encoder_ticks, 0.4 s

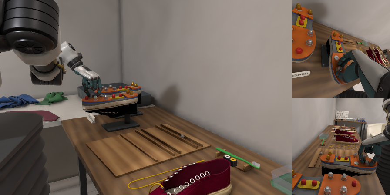R joints 64 -12 36 -42 -110 104, 616 -215 169, 0 0 -100, -23 -97 0, 21, tips 15 29 124, 24 65 125, 6 65 125, -10 41 63, -22 39 56. Torso joints 340. Base. Camera -496 -360 418, 97 -9 -24, -10 -100 -1
2772,1912,2455,1572,799,3236,21,15,29,124,24,65,125,6,65,125,-10,41,63,-22,39,56,340,0,0,2048

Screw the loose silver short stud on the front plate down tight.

2594,1903,2804,1546,950,2743,20,14,29,124,24,65,125,6,65,125,-10,41,66,-21,39,59,340,0,0,2048
